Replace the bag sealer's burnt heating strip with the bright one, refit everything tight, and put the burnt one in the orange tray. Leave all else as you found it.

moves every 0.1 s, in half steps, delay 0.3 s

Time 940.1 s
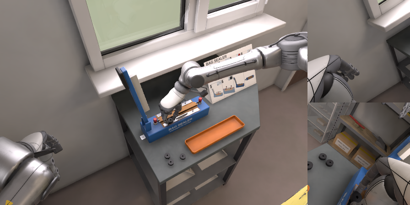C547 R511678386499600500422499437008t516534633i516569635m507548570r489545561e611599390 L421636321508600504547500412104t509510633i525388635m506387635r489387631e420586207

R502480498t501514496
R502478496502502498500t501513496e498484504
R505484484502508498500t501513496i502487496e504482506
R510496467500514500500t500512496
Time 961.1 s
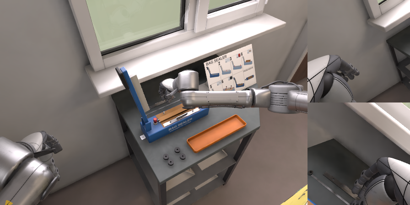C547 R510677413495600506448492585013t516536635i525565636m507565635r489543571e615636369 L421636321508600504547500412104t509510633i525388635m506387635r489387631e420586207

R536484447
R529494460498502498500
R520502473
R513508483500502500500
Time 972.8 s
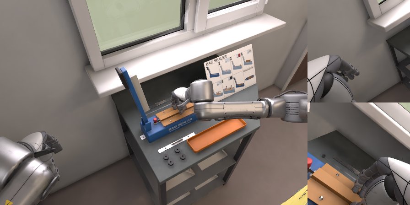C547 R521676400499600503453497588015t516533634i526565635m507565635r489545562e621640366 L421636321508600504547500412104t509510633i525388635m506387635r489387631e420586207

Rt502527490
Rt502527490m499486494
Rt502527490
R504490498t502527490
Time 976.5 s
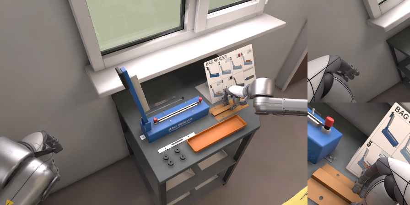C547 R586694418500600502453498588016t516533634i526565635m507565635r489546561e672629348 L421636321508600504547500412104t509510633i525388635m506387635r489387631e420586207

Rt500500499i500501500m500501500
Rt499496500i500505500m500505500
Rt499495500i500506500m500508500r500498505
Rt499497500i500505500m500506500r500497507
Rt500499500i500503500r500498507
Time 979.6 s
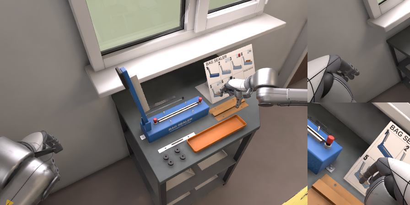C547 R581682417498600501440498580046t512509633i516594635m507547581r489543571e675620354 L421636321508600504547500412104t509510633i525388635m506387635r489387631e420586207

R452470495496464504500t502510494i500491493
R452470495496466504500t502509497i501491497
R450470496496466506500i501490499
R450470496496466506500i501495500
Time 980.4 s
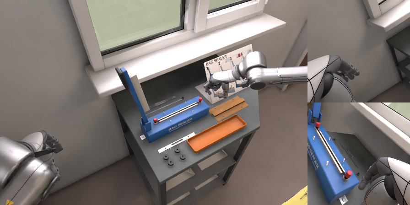C547 R560671416494600495409496541018t516526622i517573624m507547580r489543571e666605370 L421636321508600504547500412104t509510633i525388635m506387635r489387631e420586207

R466488496498476502500t500506499i501493498m500500498r500500498
R470494498498480502500t500501500i500499500m500500499r500500501
R474500496498484502500t500501500i500502501m500500501r500500501
R480506497498486502500m500500501r500500501
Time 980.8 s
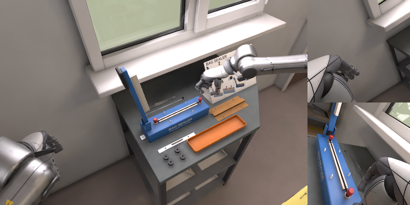C547 R553668415493599492403495525013t516530622i518570623m507547580r489543571e658601376 L421636321508600504547500412104t509510633i525388635m506387635r489387631e420586207

R488510497498488502500
R494510498500490502500
R498510498500492502500
R500508498500494500500
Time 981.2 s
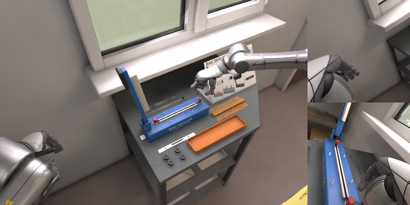C547 R548670415492599490401494514013t516530622i518571624m507547580r489543571e653602379 L421636321508600504547500412104t509510633i525388635m506387635r489387631e420586207

R500506498500496500500
R502504498
R502502500500498500500
hold
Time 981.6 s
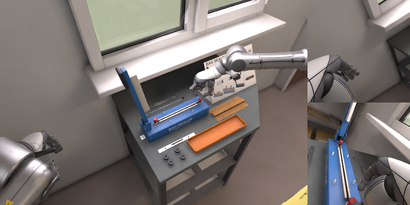C547 R547672414492599490401493510013t516530622i518571624m507547580r489543571e652603379 L421636321508600504547500412104t509510633i525388635m506387635r489387631e420586207

hold
hold
R502512496
R502524496500502502500
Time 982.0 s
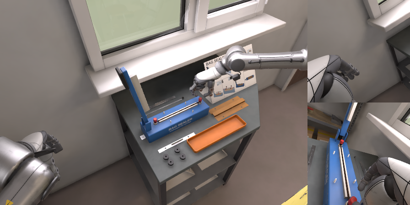C547 R547672415492599490401493509013t516530622i518571624m507547580r489543571e652603379 L421636321508600504547500412104t509510633i525388635m506387635r489387631e420586207

R502528498
R502522500
R500516498
R500510498
hold
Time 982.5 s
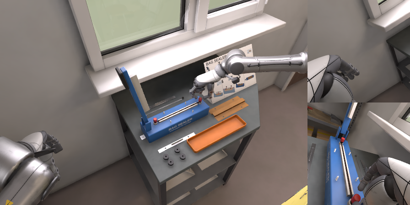C547 R547677414492599490401492509013t516530622i518571624m507547580r489543571e651606378 L421636321508600504547500412104t509510633i525388635m506387635r489387631e420586207

hold
hold
Rt500503500i500496500
Rt501505500i500495500
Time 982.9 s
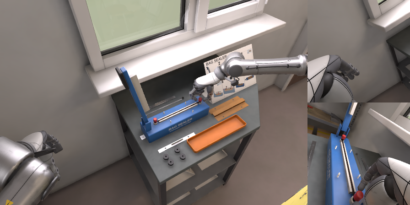C547 R547679414491599490401492509013t516530622i518571624m507547580r489543571e651607378 L421636321508600504547500412104t509510633i525388635m506387635r489387631e420586207

Ri501495500
Rt501505500i501495500
Rt501504500i501495500
Rt500499500i500495500
Rt500505498i500494497
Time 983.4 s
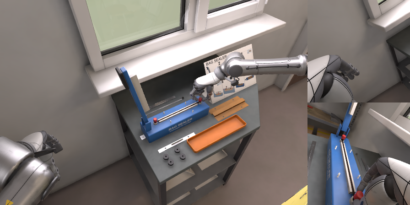C547 R547679414492599490401492510005t517535622i519566624m507547580r489543571e651607378 L421636321508600504547500412104t509510633i525388635m506387635r489387631e420586207

Rt502518493i503483490m500500497r500500497
Rt503528487i505475483
Rt503527488m500500496r500500497
Rt503526488m500500497r500500497
Rt502526489m500500497r500500497
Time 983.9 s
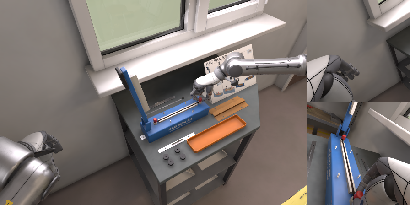C547 R547679414492599490401493509001t518538621i519562623m507547578r489543569e651607378 L421636321508600504547500412104t509510633i525388635m506387635r489387631e420586207

R500492498t502525489m500500497r500500497
R500490498t502526488i504476484m500500497r500501497
R500486498t503527487i505474483m500500497r500501497
R500480498t503530485i505472480m500500497r500501497
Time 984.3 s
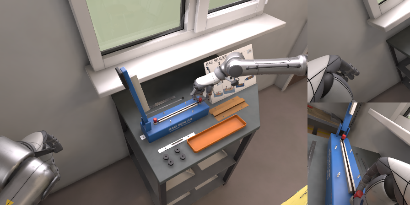C547 R547679414492599490401493510000t518538622i520562623m507547574r489543565e651607378 L421636321508600504547500412104t509510633i525388635m506387635r489387631e420586207

R500476498t503530485i506472480m500500497
R502484498t503530485m500501498r500501498
R502488500t503529486m500501498
R502488500t503529486m500501499r500502499
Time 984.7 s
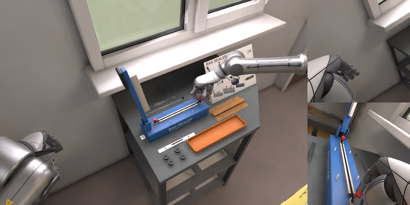C547 R547676414491599490401492509000t518539621i519562623m507547570r489545562e651605379 L421636321508600504547500412104t509510633i525388635m506387635r489387631e420586207

R502488498t503529486m500501499
Rt503529486
Rt503529486
Rt503529486
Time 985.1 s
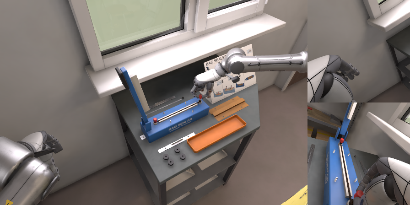C547 R547674414491599490401492510001t518539621i519562623m507548568r489547560e652604379 L421636321508600504547500412104t509510633i525388635m506387635r489387631e420586207

Rt503529486
R498496494t502525489i505476484
R491490487t501520493i504480489m500500499r499500499
R480490475t501514495i503485492
R465498460t500512497i502488494e482508505
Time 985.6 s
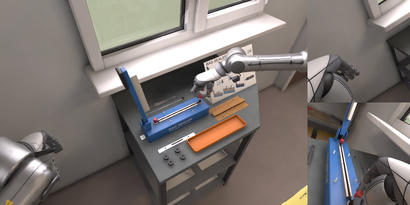C547 R547673414491599490401492510001t518538621i519562623m507549568r489547560e652604379 L421636321508600504547500412104t509510633i525388635m506387635r489387631e420586207

R454508447t500510497i501490495
R448514442t500509497i500491496m500500501
R448520442t500508497i501492496r500500501
R456524451500498500500t500508497i501493496
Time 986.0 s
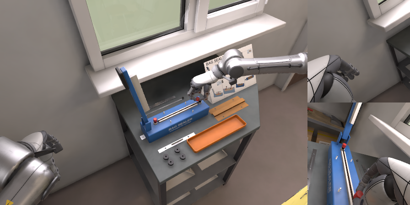C547 R539674405492599490401493509002t517537622i519563624m507549567r488547559e649606379 L421636321508600504547500412104t509510633i525388635m506387635r489387631e420586207

R469526464t500507498i501493497
R482528479t500507498i501493497
R493526490t500506498
R500522496t500506498i501494497
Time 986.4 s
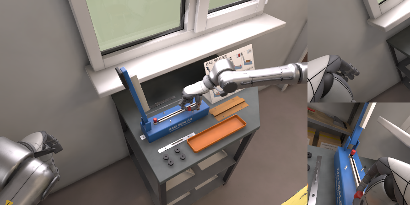C547 R530679396492599490401493509003t517537622i519563624m507549568r488547560e643614378 L421636321508600504547500412104t509510633i525388635m506387635r489387631e420586207

R502514498t500506498
Rt500506498
Rt500506498
Rt500505498
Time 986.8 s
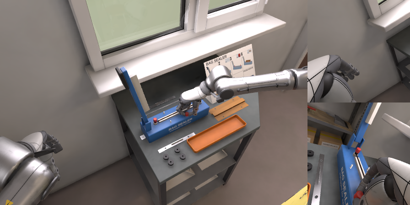C547 R530683395492599490401493509003t517537622i519563624m507549568r488547560e642617377 L421636321508600504547500412104t509510633i525388635m506387635r489387631e420586207

Rt500505498
Rt500503499i501497499
Rt500500501i500500501
Ri500501500
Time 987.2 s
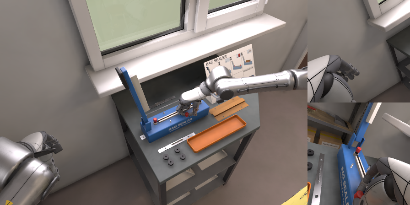C547 R530683395492599490401493509003t517537622i519563623m507549568r488547560e642617377 L421636321508600504547500412104t509510633i525388635m506387635r489387631e420586207

Rt500499500
R502500498t500499500i500501499
Rt500498500
Rt499494500i499505500m500500501
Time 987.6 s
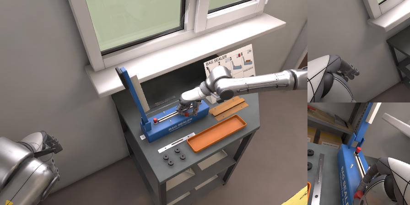C547 R530683395492599490401493509004t517537622i519565624m507549568r488547560e642617377 L421636321508600504547500412104t509510633i525388635m506387635r489387631e420586207

Rt499492500i499507500m500499506r500498505
Rt498492500i499505500r500499505
Rt499494501i500501500m500500506r501499506
Rt499495501m500500506r501499505
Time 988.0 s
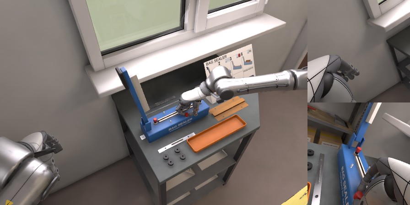C547 R530683395492599490401493509012t517531622i518571624m507548571r488545563e642617377 L421636321508600504547500412104t509510633i525388635m506387635r489387631e420586207

Rm500499505r500499505
R502496500t500497501m500499504r500499504
R502488500t500498501r500499502
R502478500t500500501
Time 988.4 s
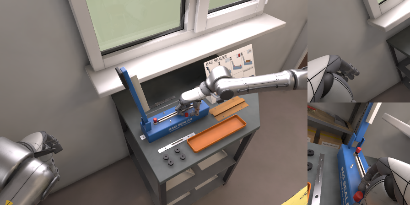C547 R530683395492599490401493509016t516528622i518571624m507547578r489544569e642617377 L421636321508600504547500412104t509510633i525388635m506387635r489387631e420586207

R502468498t501503500
R492464495500508500500t501504500
R475466492500522500500
R451472483500536500500
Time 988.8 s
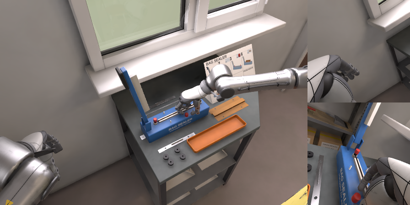C547 R530678395492599490401493509015t516528623i518571624m507547580r489543571e643615378 L421636321508600504547500412104t509510633i525388635m506387635r489387631e420586207

R426480477502550500500
R408482472502558500500
R402484471502562500500
R408486472502558500500
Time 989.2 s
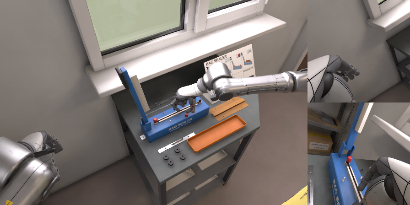C547 R520674393490599492405493532013t516530623i518571624m507547580r489543571e636624375 L421636321508600504547500412104t509510633i525388635m506387635r489387631e420586207

R422488475502550500500
R441492482502540500500
R457498487502528500500
R473504490502518502500
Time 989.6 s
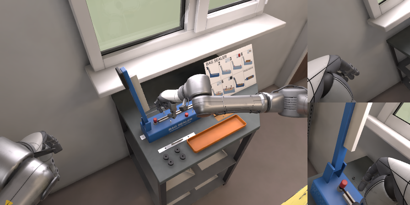C547 R499671387488599496429494570013t516530623i518571624m507547580r489543571e613639366 L421636321508600504547500412104t509510633i525388635m506387635r489387631e420586207

R486508495502512502500
R496508496500508500500
R500504498
hold
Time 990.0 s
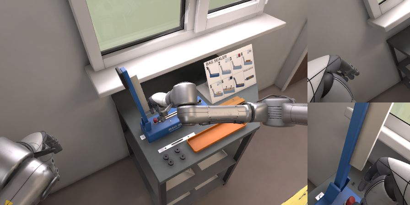C547 R494672386487599499438493578013t516530623i518571624m507547580r489543571e604643362 L421636321508600504547500412104t509510633i525388635m506387635r489387631e420586207

hold
hold
R502510500502500500500
R502522500e504504498
R504528500e504504496
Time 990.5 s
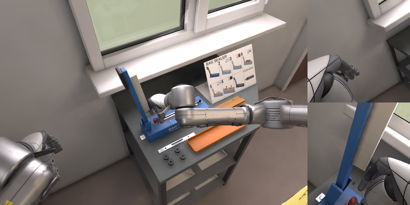C547 R494672386488599498439494579013t516530623i518571624m507547580r489543571e603644361 L421636321508600504547500412104t509510633i525388635m506387635r489387631e420586207

R504524500e504504496
R502516498
R502508500
R502502500
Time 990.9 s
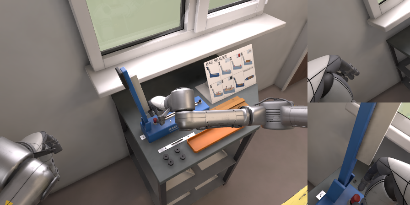C547 R494677386488599499439493579013t516530623i518571624m507547580r489543571e603645360 L421636321508600504547500412104t509510633i525388635m506387635r489387631e420586207

hold
hold
Rt500503500i500498500
Rt501506500i500495500
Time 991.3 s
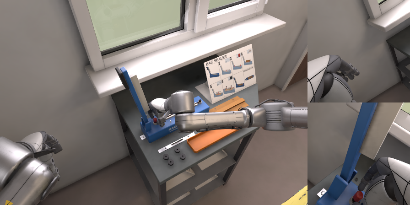C547 R494679386488599499439493579013t516530623i518571624m507547580r489543571e604645360 L421636321508600504547500412104t509510633i525388635m506387635r489387631e420586207

hold
Rt501506500i501495500
Rt501503500i501495500
Rt500501499i501495500
Ri500497500
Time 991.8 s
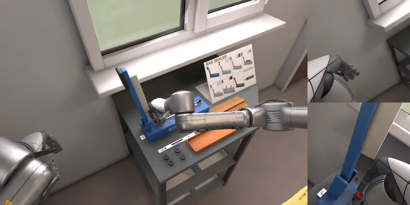C547 R494679386488599499439493579004t517536623i519566624m507547580r489543571e604645360 L421636321508600504547500412104t509510633i525388635m506387635r489387631e420586207

Rt502514495i502489494m500500499r500500499
Rt503526489i504479486m500500497r500500497
Rt504534483i506472479m500500496
Rt504532484i506473481r500500497
Rt504531484m500500497r500500497
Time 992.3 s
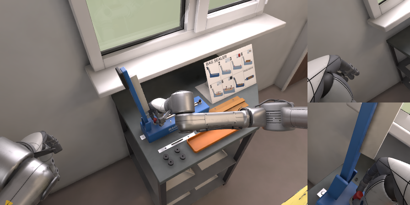C547 R494679386488599499439493579001t518537622i520562623m507547578r489543570e604645360 L421636321508600504547500412104t509510633i525388635m506387635r489387631e420586207

Rt504531484m500500497r500500497
R502490500t504531484m500500497r500500497
R502486500t504531485m500500497r500501497
R500482500t503531485m500500497r500501497
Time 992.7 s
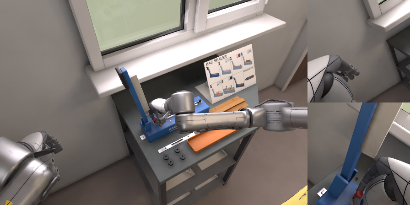C547 R494679386488599499439493579000t518538622i519562623m507547575r489543566e604645360 L421636321508600504547500412104t509510633i525388635m506387635r489387631e420586207

R502478500t503531484m500500497r500501497
R502480500t504531484m500501497r500501498
R502488500t503531485
R502488500t503530485r500502499
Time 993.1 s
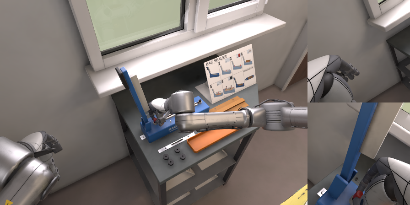C547 R494677386487599499439493579000t518539622i519562623m507547570r489545562e603644360 L421636321508600504547500412104t509510633i525388635m506387635r489387631e420586207

R502486500t503530485m500501499
R502488498t503530485
Rt503530485
Rt503530485
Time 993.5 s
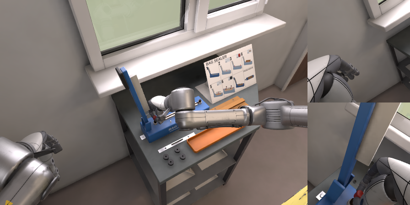C547 R494675386488599499439493579000t518539622i519562623m507548568r489546561e603644361 L421636321508600504547500412104t509510633i525388635m506387635r489387631e420586207

Rt503530485
R504498500500498502500t503528487i506474483
R510494501500492502500t502523490i505478487
R518490503500484500500t501518494i503483491r500500499
R532494506500472500500t501514495i503487493
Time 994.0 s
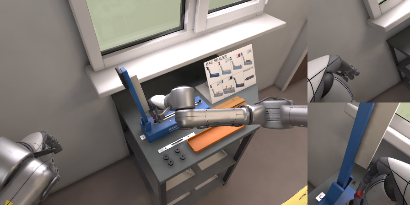C547 R494674386488599499439493579001t518539621i519562623m507549568r489547560e603644361 L421636321508600504547500412104t509510633i525388635m506387635r489387631e420586207

R547502509500462500500t501512496i500489494
R561512510500452500500t501510496i496491495
R567516509498446500500t501509497i499492496r500500501
R567518511498444500500t501508497i500492496e583432544
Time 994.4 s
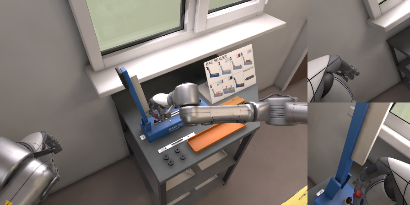C547 R498673386488599498428493569001t518538622i523563624m507549568r489547559e613640366 L421636321508600504547500412104t509510633i525388635m506387635r489387631e420586207

R563518512498446502500t501508498i501493497e569426545
R553516510498454502500t501507498i501493497
R543516507498462500500t501507498
R530516504498472500500
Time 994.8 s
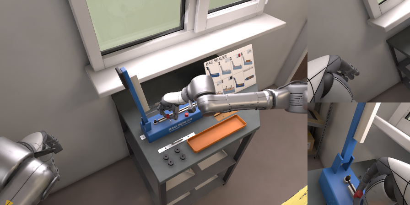C547 R511677389490599494407493537002t518538622i519564624m507549568r489547560e629628374 L421636321508600504547500412104t509510633i525388635m506387635r489387631e420586207

R520518503498480500500i501494497
R510516501498488500500t501506498
R504514500
R502510500
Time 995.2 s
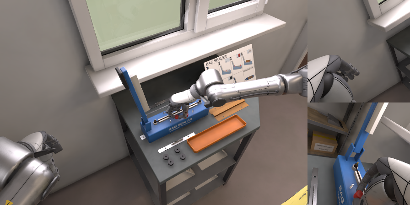C547 R519681390491599490401493511002t518538623i519564624m507549568r489547560e634619378 L421636321508600504547500412104t509510633i525388635m506387635r489387631e420586207

hold
hold
hold
Rt500503499i500497499
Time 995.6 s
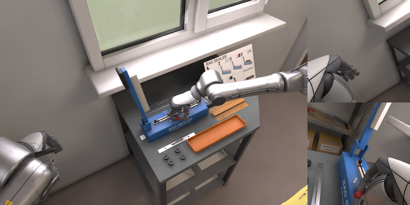C547 R519683390492599489401493509002t518538622i519564624m507549568r489547560e634619379 L421636321508600504547500412104t509510633i525388635m506387635r489387631e420586207

Rt500500501i500499500
Rt500499500i500501500
hold
Rt500498500i500500499
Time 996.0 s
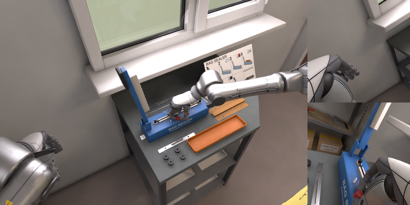C547 R519683390492599489401493509003t517537622i519565624m507549568r489547560e634619379 L421636321508600504547500412104t509510633i525388635m506387635r489387631e420586207

Ri500501499
Rt499493500i500505499m500500501
Rt499491500i499506500m500499506r500498505
Rt499491500r500497507
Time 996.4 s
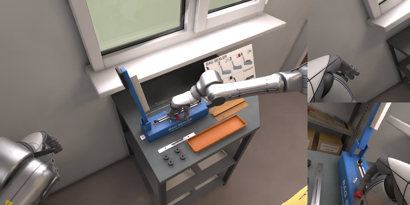C547 R519683390492599489401493509005t517537622i519566623m507549568r489547560e634619379 L421636321508600504547500412104t509510633i525388635m506387635r489387631e420586207

Rt499494501i499501501m500500506r500497507
Rt499496501m500500506r500499506
Ri500499500m499499506
R504496498
